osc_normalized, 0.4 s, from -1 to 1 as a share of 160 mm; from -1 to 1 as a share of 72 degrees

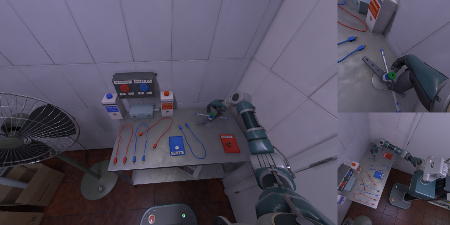R 624 -347 100, -1 -1 -100, 85 52 -2, 38, tips 15 21 125, 24 73 125, 6 73 125, -10 40 66, -21 39 59. Base. Camera 132 -11 679, 67 -5 -74, -8 -100 0

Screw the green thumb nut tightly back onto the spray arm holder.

[0.006, -0.005, -0.007, 0.005, -0.005, 0.508, 0.21, 0.000, 0.000, 0.000, 0.000, 0.000, 0.000, 0.000, 0.000, 0.000, 0.000, 0.000, 0.000, 0.000, 0.000, 0.000, 0.000, 0.000, 0.000]
